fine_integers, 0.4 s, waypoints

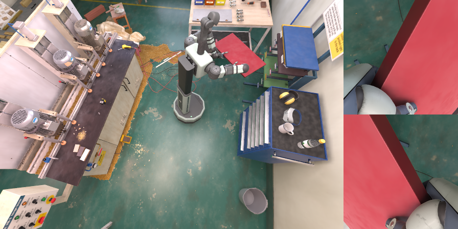R 580 -89 948, 96 17 23, 23 0 -97, 12, tips 12 29 102, 17 54 105, 2 54 105, -10 53 102. L 580 90 950, 96 -18 23, -23 -3 97, 12, tips 14 -29 103, 18 -54 105, 4 -54 104, -11 -53 102. Base. Camera -617 -757 2327, 13 34 -93, 86 -50 -6
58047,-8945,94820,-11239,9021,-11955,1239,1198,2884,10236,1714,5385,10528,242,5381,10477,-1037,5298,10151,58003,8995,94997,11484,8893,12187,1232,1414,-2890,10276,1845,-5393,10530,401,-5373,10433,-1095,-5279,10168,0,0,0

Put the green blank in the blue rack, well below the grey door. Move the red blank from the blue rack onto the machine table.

58035,-8809,95193,-10946,8850,-11936,0,1312,5524,8921,1654,2529,9047,393,3730,9689,-959,4339,9790,57992,8762,95426,11145,8735,12226,0,1562,-5489,9042,1610,-2505,8948,423,-3662,9624,-931,-4547,9899,-142,474,525
